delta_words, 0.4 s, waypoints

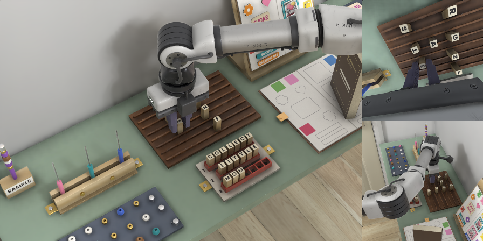R -25 978 748, 0 100 0, 88 0 47, 19. Camera 1769, -2 79 61, 100 2 0

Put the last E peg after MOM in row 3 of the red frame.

R down 1 tipaway 0 close 12
